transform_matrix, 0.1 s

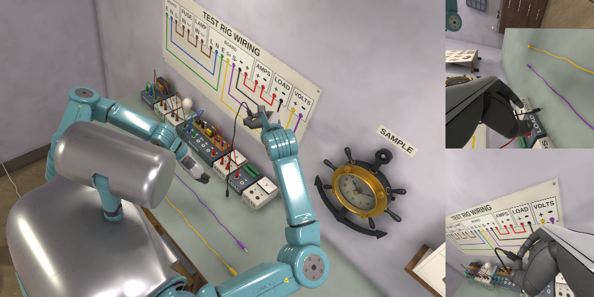R 549 71 452, -7 87 -49, 99 0 -14, 1, tips 18 35 106, 19 57 108, 7 44 64. L 476 156 136, 56 0 -83, 0 100 0, 16, tips 15 -25 124, 15 -69 125, 7 -44 74. Base. Camera -79 -393 1136, 52 44 -73, 75 -65 13
right matrix: 0.117 0.991 -0.072 0.549 0.497 0.005 0.868 0.071 0.860 -0.137 -0.492 0.452; gripper: 0.001; thumb: 0.018 0.035 0.106; index: 0.019 0.057 0.108; middle: 0.007 0.044 0.064
left matrix: -0.829 -0.003 0.560 0.476 -0.005 1.000 -0.001 0.156 -0.560 -0.004 -0.829 0.136; gripper: 0.016; thumb: 0.015 -0.025 0.124; index: 0.015 -0.069 0.125; middle: 0.007 -0.044 0.074
base: 0.000 0.000 0.000

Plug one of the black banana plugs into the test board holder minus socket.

right gripper: 0.000; thumb: 0.017 0.037 0.104; index: 0.020 0.054 0.106
left matrix: -0.827 0.032 0.562 0.488 0.007 0.999 -0.047 0.146 -0.563 -0.035 -0.826 0.125; gripper: 0.009; thumb: 0.016 -0.032 0.123; index: 0.016 -0.061 0.123; middle: 0.007 -0.044 0.073
